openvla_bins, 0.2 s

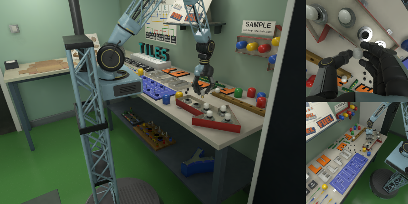R 318 -72 1353, 5 91 42, -92 -12 37, 26, tips 0 -23 175, 30 17 176, 0 26 179, -30 17 176. Camera 630, -4 -91 -42

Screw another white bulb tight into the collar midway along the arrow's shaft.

109 135 117 125 70 101 19 128 125 129 128 128 129 128 129 129 128 128 128
